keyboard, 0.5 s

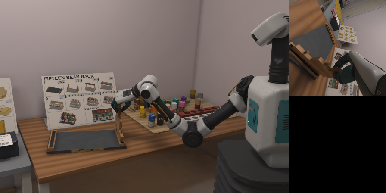R -108 461 1317, -23 80 55, -96 -10 -25, 9, tips 15 34 124, 23 57 126, 6 57 125, -10 43 56, -22 42 51. Base. Camera 612, 1 28 96, 100 -4 0

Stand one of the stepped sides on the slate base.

> d6 f5 w1 x9
